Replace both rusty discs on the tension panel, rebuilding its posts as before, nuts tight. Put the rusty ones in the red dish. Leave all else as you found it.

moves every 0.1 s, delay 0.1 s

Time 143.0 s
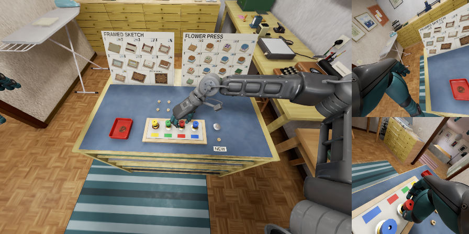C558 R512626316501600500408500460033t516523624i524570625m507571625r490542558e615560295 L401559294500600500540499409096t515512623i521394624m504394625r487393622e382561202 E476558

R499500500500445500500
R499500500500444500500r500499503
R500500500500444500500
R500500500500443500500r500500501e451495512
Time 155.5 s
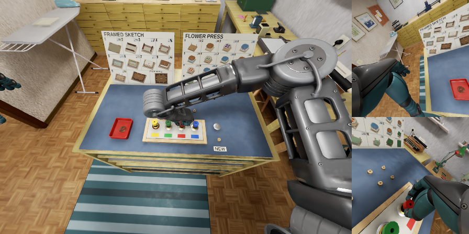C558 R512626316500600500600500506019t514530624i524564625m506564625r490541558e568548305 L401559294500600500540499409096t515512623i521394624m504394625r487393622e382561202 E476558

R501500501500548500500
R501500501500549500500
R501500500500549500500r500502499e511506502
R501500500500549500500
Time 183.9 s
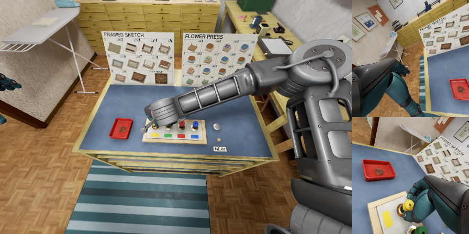C558 R479626318500600500462500592034t515522625i524571625m506571626r490540565e574547304 L401560294500600500540499409096t515512623i521394624m504394625r487393622e382561202 E476558

R500500500500555500500r500500501e450498496
R500501500500555499500
R500501500500554499500
R500501499499554499500
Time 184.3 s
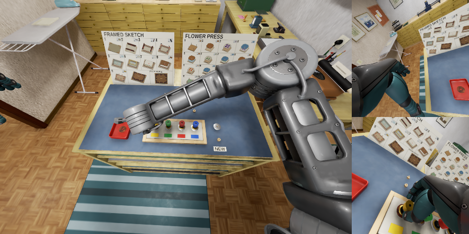C558 R479625318500600500528500596034t515522625i524571625m506571626r490540566e560547303 L401559294500600500540499409096t515512623i521394624m504394625r487393622e382561202 E476558

R500500499499554500500
R500500500500554500500
R500501500500554499500e469509490
R500501500500554499500e473505489
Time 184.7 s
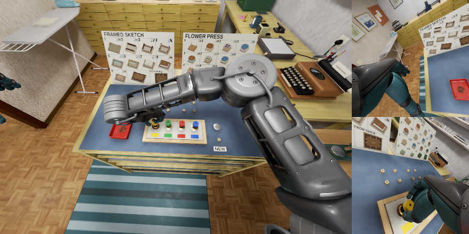C558 R479626318500600500591500540034t515522625i524571625m506571626r490540566e541554300 L401559294500600500540499409096t515512623i521394624m504394625r487393622e382561202 E476558

R499499500500554500500
R500500500500554500500
R501500500500553500500
R501500501500553500500
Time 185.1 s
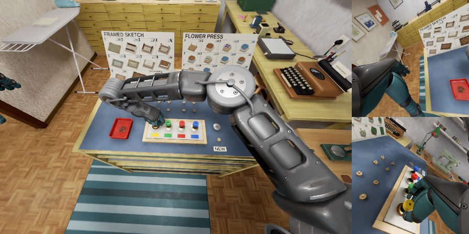C558 R479625318500600500597500474034t515522625i524571625m506571626r490540566e536558299 L401559294500600500540499409096t515512623i521394624m504394625r487393622e382561202 E476558

R501500501500554500500
R501501501500554500500
R500500500500554500500
R500500500500553500500e535499513
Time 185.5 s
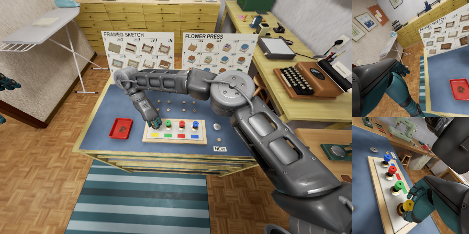C558 R479626318500600500543500410034t515522625i524571625m506571626r490540566e543564303 L401559294501600500540499409096t515512623i521394624m504394625r487393622e382561202 E476558

R501500500500554500500
R501500500500554500500
R501500500500554500500
R500500499500554501500
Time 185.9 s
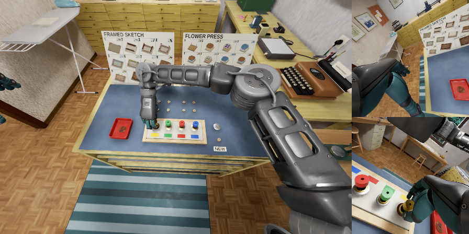C558 R479626318501600500468501405034t515522625i524571625m506571626r490540566e562562307 L401559294501600500540499409096t515512623i521394624m504394625r487393622e382561202 E476558

R500500499500554501500
R501500499500553501500
R500500500501552501500
R500500499501551501500
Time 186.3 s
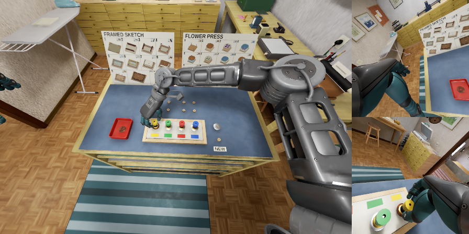C558 R479626318501600500411501454034t515522625i524571625m506571626r490540566e580554306 L401559294501600500540499409096t515512623i521394624m504394625r487393622e382561202 E476558

R500499499500543501500
R500499499499531501500
R500500500499518500500e492470488
R500500500500508500500
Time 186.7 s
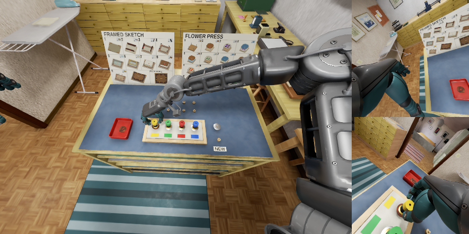C558 R479626318500600499400500499034t515522625i524571625m506571626r490540566e581539301 L401559294501600500540499409096t515512623i521394624m504394625r487393622e382561202 E476558

hold
hold
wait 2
Rt500506500i500496501m501494500
hold
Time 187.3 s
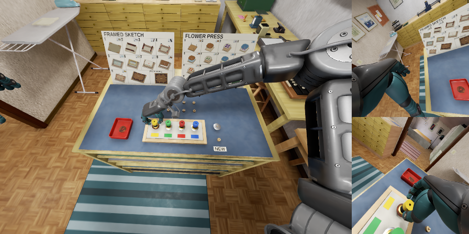C558 R479625318500600500400500501034t515522625i524571625m506571626r490540566e580537300 L401559294501600500540499409096t515512623i521394624m504394625r487393622e382561202 E476558

Ri500495500m500494500
Rt499500500i500493500m500494500
Ri500493500m500494500
Ri500494500m500499500
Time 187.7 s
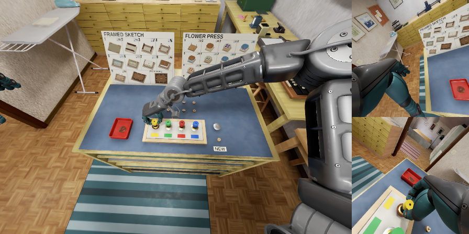C558 R479625318500600500400500501023t515526625i524564626m507564626r490540566e580537300 L401559294501600500540499409096t515512623i521394624m504394625r487393622e382561202 E476558

Rt500506499i500497499m500497498
Rt501515497i499495498m499493497r500501498
Rt501518495i498493497m499491496r500500497
Rr500500497
R500500500500494500500i499491497m500490496r500500497
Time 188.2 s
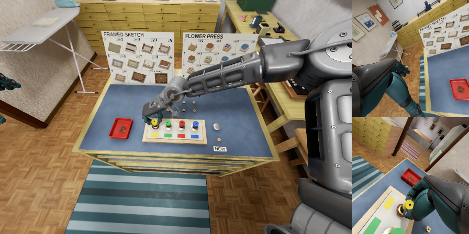C558 R479625318500600500400500501020t515527625i524562626m506563626r490541564e580537300 L401559294501600500540499409096t515512623i521394624m504394625r487393622e382561202 E476558

R500500500500484500500r500500497
R500500500500471500500r500500497
R500500500500459500500
R500500501500450500500t501518495r500501497
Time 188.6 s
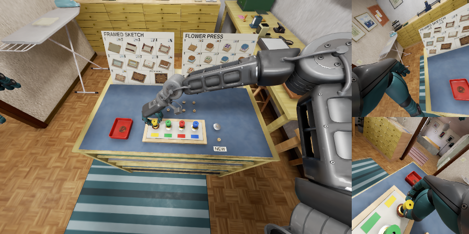C558 R479626318500600500402500479020t515527624i524562625m506562626r490540561e582546303 L401559294501600500540499409096t515512623i521394624m504394625r487393622e382561202 E476558

R500500500500446500500t501520494i498490497m499489496
R500500500500444500500t502522493m499488495r500501498
R500500501500443500500t502523492i498489496r500501498
R500500501500443500500t502523493
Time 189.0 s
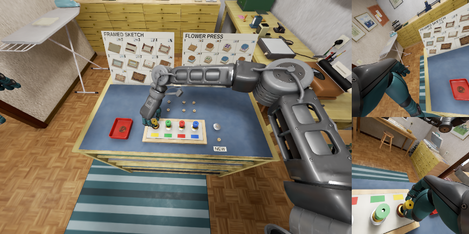C558 R479625318500600500442500419019t515528624i524562625m506562626r490541558e571561308 L401559294500600500540499409096t515512623i521394624m504394625r487393622e382561202 E476558

R500500501501443500500t501522493r500501499
R500500501501443500500
R500500501501444499500e451498485
R499500501502444499500
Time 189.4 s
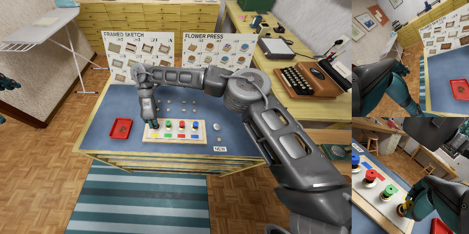C558 R479625318499600499519499402019t516528624i524562625m506562626r490543556e549565305 L401559294500600500540499409096t515512623i521394624m504394625r487393622e382561202 E476558

R499500501502443500500
R499500501502443500500
R499499500502443500500e488479491
R499499500502443500500e495471492
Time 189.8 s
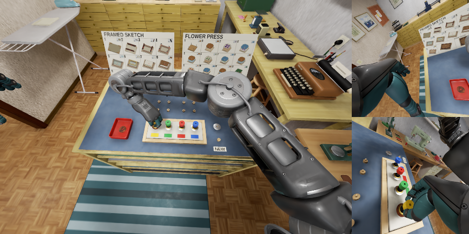C558 R479626318499600499588500453019t516528624i525562625m506562626r490543556e536561299 L401560294501600500540499409096t515512623i521394624m504394625r487393622e382561202 E476558

R499500501502443500500
R499500501502443500500
R499500500501443500500
R499500500501442501500
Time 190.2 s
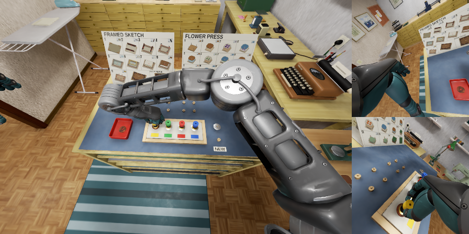C558 R479625318500600499598500521019t516528624i525562625m506562626r490543556e538553298 L401559294501600500540499409096t515512623i521394624m504394625r487393622e382561202 E476558

R499500500501442501500
R499499500501443501500
R499499500500444500500
R499500499500444500500
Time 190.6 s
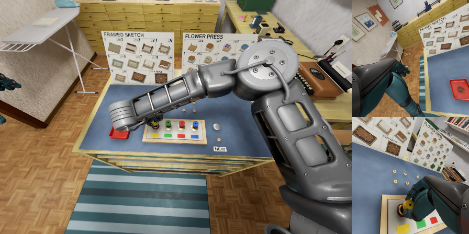C558 R479625318500600500552500586019t516528624i524562625m506562626r490543556e550545301 L401559294501600500540499409096t515512623i521394624m504394625r487393622e382561202 E476558

R499500499500443501500
R500500499500443501500
R500500499500444501500
R500500499500447500500
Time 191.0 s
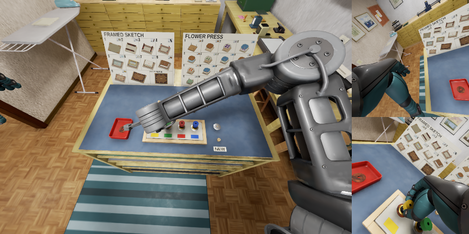C558 R479626318500600500474500596019t515528624i524561625m506562626r490543556e570543303 L401559294501600500540499409096t515512623i521394624m504394625r487393622e382561202 E476558

R500500499500453500500e534505499
R500500499500458500500
R501500500499462500500
R500500500499467501500
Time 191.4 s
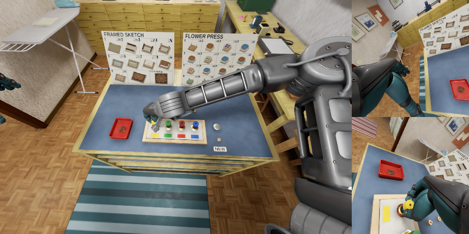C558 R479625318501600500418500558019t515528624i524561625m506562626r490543556e584546303 L401559294501600500540499409096t515512623i521394624m504394625r487393622e382561202 E476558

R500499500500476501500
R500499500500488501500t500520494i498490497m500489496
R500499500500496500500t499517495i498491497m500490496
Rt499516496i498492498m500491497
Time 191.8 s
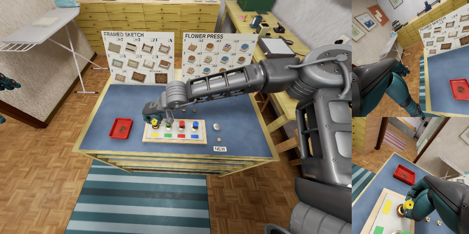C558 R479625318500600500403500526019t515528624i524561625m506562626r490543556e588550304 L401559294501600500540499409096t515512623i521394624m504394625r487393622e382561202 E476558

Rt500517495m500490496
Rt500510498i499495499m500494498
R500500500500501500500t500501500i500499500m500499500
R500500500500504499500t500498500i500502500m500502500
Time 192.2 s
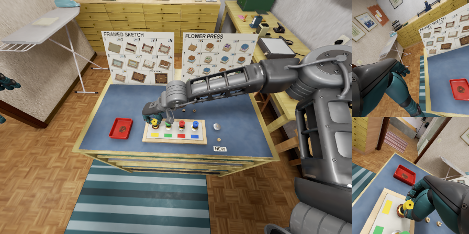C558 R479625318500600500403500526020t514527625i524562626m507563626r490543556e588550304 L401559294501600500540499409096t515512623i521394624m504394625r487393622e382561202 E476558

R500500500500509499500t500497500i500504500m500504500
R500501500500516500500t501494499i500509499m500509499r500499502
R500500500500526500500r500499505e493492499
R500500500500533500500t501499500i500505500m500504499r500499505
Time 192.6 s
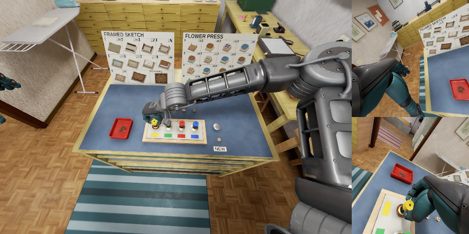C558 R479625318500600500409500542032t515522624i524568625m507569626r490542557e586547303 L401559294501600500540499409096t515512623i521394624m504394625r487393622e382561202 E476558

R499500500500540500500r500499506
R499500500500546500500r500499505
R499500500500550500500t500501500r500499504
R500500500500551500500e455492497
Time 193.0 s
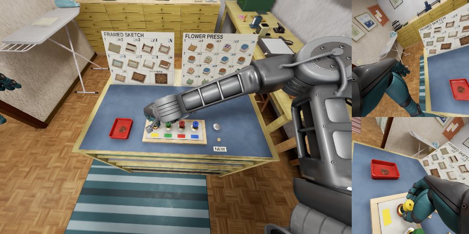C558 R479626318500600500441500580034t515522625i524571625m507572625r490541564e579545304 L401560294501600500540499409096t515512623i521394624m504394625r487393622e382561202 E476558

R500500500500552499500
R500500500500552499500
R499500499500552500500
R500500499500551500500
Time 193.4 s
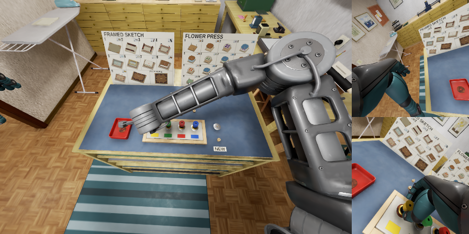C558 R479625318500600500519500598034t515522624i524571626m507571625r490540566e556544302 L401559294500600500540499409096t515512623i521394624m504394625r487393622e382561202 E476558

R500500499499551499500
R500501500499551499500
R500501500500543499500
R500500500501531500500
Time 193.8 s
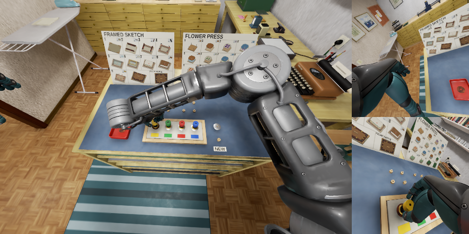C558 R479625318500600500579500561034t515522624i524571626m507571625r490540566e543551300 L401559294500600500540499409096t515512623i521394624m504394625r487393622e382561202 E476558

R500500500501517500500
R500500500500507500500
hold
hold
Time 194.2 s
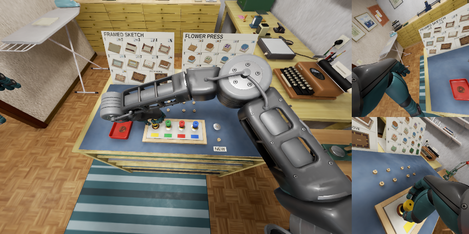C558 R479625318500600500591500542034t515522624i524571626m507571625r490540566e541552300 L401559294500600500540499409096t515512623i521394624m504394625r487393622e382561202 E476558

Rt500505500i499494500m500495500
hold
Rt500505500i500494500m500495500
Rt500504500i500494500m500495500
